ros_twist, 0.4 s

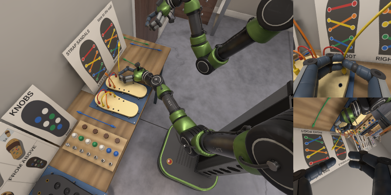R 542 -282 1086, 44 72 -54, -64 67 37, 26, tips 0 -22 129, 12 21 131, -12 21 131. L 632 -93 885, 95 30 -9, 28 -94 -19, 0, tips 0 9 130, 12 -5 131, -12 -6 131. Base. Camera 304 363 1586, 16 -46 -87, -93 -37 3

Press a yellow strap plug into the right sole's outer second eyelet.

right_twist: {linear: {x: 0.000, y: 0.000, z: 0.000}, angular: {x: 0.00, y: 0.00, z: 0.00}}
right_gripper: {position: 0.027}
right_thumb: {thumb_x: 0.000, thumb_y: 0.000, thumb_z: 0.000}
right_index: {index_x: 0.000, index_y: 0.000, index_z: 0.000}
right_middle: {middle_x: 0.000, middle_y: 0.000, middle_z: 0.000}
left_twist: {linear: {x: -0.003, y: -0.001, z: -0.018}, angular: {x: 0.00, y: 0.00, z: 0.00}}
left_gripper: {position: 0.000}
left_thumb: {thumb_x: 0.000, thumb_y: 0.000, thumb_z: 0.000}
left_index: {index_x: 0.000, index_y: 0.000, index_z: 0.000}
left_middle: {middle_x: 0.000, middle_y: 0.000, middle_z: 0.000}
cmd_vel: {linear: {x: 0.000, y: 0.000}, angular: {z: 0.000}}
